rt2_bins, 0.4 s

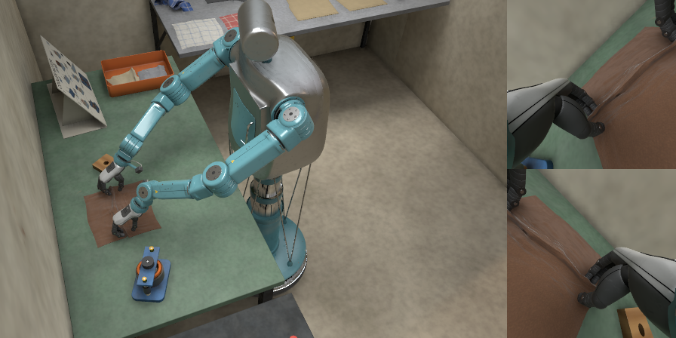R 623 -114 15, 0 1 -100, 100 0 0, 29, tips 15 22 125, 21 64 126, 4 67 125. L 621 95 15, 0 0 -100, -100 0 0, 26, tips 15 -24 125, 21 -65 125, 4 -65 125. Base. Camera 674 1238 1512, -30 -61 -73, -91 41 3

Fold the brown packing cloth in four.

0 128 128 128 127 128 128 222 129 132 128 128 123 128 128 123 128 128 128 128 128 128 128 222 128 124 128 128 133 128 128 132 128 128 128 128
